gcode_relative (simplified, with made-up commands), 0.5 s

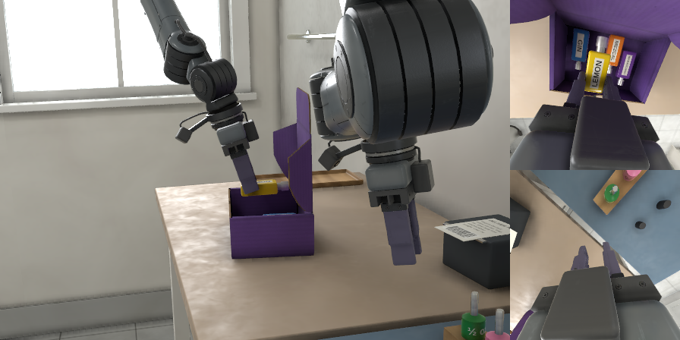R 209 -154 903, 14 -11 -98, -66 -75 -1, 30. L 122 280 905, 29 -7 -96, -24 -97 0, 35. Base. Camera -196 -833 1182, 28 94 -21, 96 -29 -3

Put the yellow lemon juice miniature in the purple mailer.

T2 G91 G1 X0.3 Y2.0 Z-67.4 A0.0 B0.0 C0.0 S10.0
